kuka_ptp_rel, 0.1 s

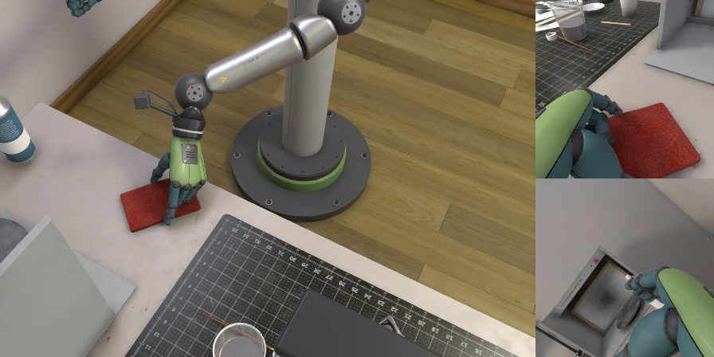R joints -20 35 -7 115 81 12 38, 493 -256 966, 69 72 7, 72 -69 6, 96, tips 15 -12 123, 21 106 124, 4 106 125, -13 107 122, -28 104 102. L joints 43 -2 -47 44 -15 -54 116, 733 50 763, 43 -32 -84, -60 -80 -1, 62, tips 16 5 124, 15 -101 125, 6 -43 74, -10 -40 66, -22 -39 60. Camera 1100 524 1650, -48 -30 -82, -53 85 0

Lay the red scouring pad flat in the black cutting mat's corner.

L: PTP_REL {A1 -0.02, A2 0.01, A3 0.02, A4 0.05, A5 -0.02, A6 -0.03, A7 -0.01}
L: GRIP(47.2)
L: SET_index({index_x -0.1, index_y 1.2, index_z -0.2})
L: SET_middle({middle_x 0.0, middle_y 0.0, middle_z -1.0})
L: SET_ring({ring_x 0.0, ring_y 0.0, ring_z -1.0})
